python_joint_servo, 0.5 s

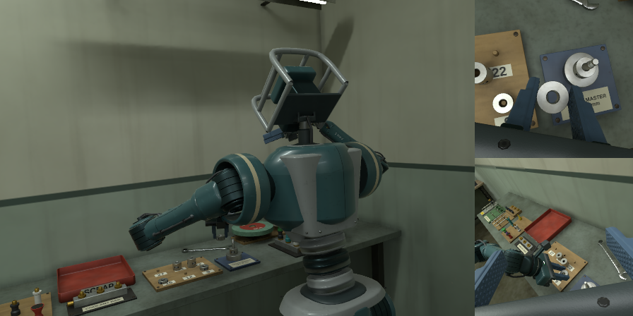R joints 73 65 -28 124 -76 61 17, 411 -151 1333, 53 79 -32, 79 -59 -16, 110. L joints 60 34 -70 119 -136 85 52, 461 57 981, 48 -21 -85, -42 -91 -1, 33. Torso joints 446. Base. Camera -689 662 1365, 85 -52 -7, -52 -85 -6
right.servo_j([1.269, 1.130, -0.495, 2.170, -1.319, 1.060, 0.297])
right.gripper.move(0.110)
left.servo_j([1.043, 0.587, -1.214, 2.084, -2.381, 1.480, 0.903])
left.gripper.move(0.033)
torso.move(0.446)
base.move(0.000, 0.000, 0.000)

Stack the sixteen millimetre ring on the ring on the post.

right.servo_j([1.268, 1.130, -0.494, 2.171, -1.318, 1.059, 0.297])
left.servo_j([1.069, 0.421, -1.248, 1.976, -2.407, 1.484, 0.890])
left.gripper.move(0.024)
